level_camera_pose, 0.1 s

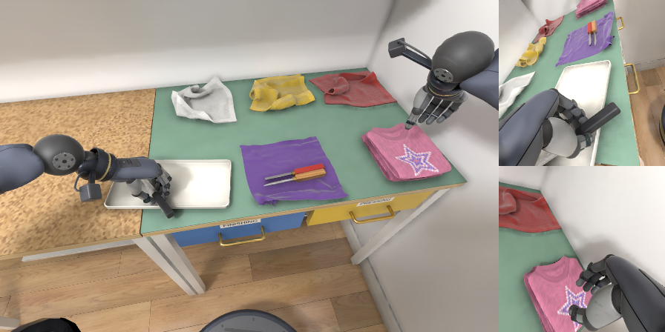R 395 385 443, 0 100 0, 74 0 67, 30, tips 15 24 124, 21 69 125, 4 69 126, -12 70 122, -28 72 109. L -227 514 306, 8 99 -12, -80 -1 -60, 13, tips 16 -34 124, 20 -61 125, 3 -61 125, -13 -58 122, -28 -59 109. Base. Head 5 52. Camera 1343, 0 79 62, 100 0 0
R599596361500600500574500567030t500500500i500500500m500500500r500500500l500500500 L443629327508599488420499440013t500500500i500500500m500500500r500500500l500500500 B500500500 E500500

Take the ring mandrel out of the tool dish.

Ri500500501 L443628326508599488420499440001t502477491i500513495m500504498r501504498
